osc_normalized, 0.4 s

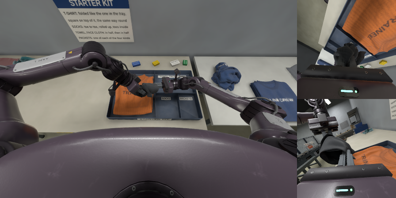R 465 -21 206, -10 99 3, 94 10 -33, 3. L 405 34 241, 5 -50 -86, 85 47 -22, 10. Base. Head 0 63. Camera 119 0 713, 45 0 -89, 0 -100 0

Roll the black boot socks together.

[-0.021, -0.002, 0.008, -0.044, 0.439, -0.006, 0.96, 0.000, 0.000, 0.000, 0.000, 0.000, 0.000, 0.86, 0.000, 0.000, 0.000, 0.000, 0.000]
